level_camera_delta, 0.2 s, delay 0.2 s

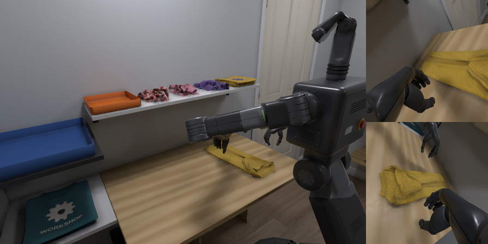R 540 600 1151, 0 100 0, -98 0 18, 35, tips 15 22 124, 21 72 125, 4 72 125, -12 72 122, -28 74 109. L 212 589 1083, -4 100 6, 4 7 -100, 35, tips 15 -22 124, 21 -72 126, 4 -72 126, -13 -72 122, -28 -74 109. Base. Camera 1493, -2 35 94, 100 5 0

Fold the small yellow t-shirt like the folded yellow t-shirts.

R520500499500523500499t500500499i500500500m500500500r500500500l500500500 L524501420494498496499t500499501i500499500r500501500l500500500 B500500500
